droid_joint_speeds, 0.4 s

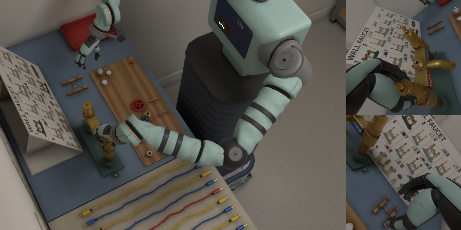R joints 63 74 -80 115 57 -55 81, 475 -252 146, 1 1 -100, 98 19 1, 45, tips 12 10 104, 21 68 105, 5 68 105. L joints 58 35 -45 79 90 -74 8, 562 83 175, 0 1 -100, -57 82 1, 24, tips 13 -21 104, 20 -57 105, 5 -57 105. Torso joints 343. Base. Camera 813 695 1458, -32 -40 -86, -86 50 9

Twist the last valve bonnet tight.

[0.00, 0.00, 0.00, 0.00, 0.00, 0.00, 0.00, 0.44, 0.000, 0.000, 0.000, 0.000, 0.000, 0.000, 0.000, 0.000, 0.000, 0.42, -0.44, 0.13, -1.30, 1.30, -1.13, -2.03, 0.69, -0.001, 0.040, 0.010, 0.005, -0.026, 0.006, 0.000, -0.022, 0.006, 0.000, 0.000, 0.000, 0.000]
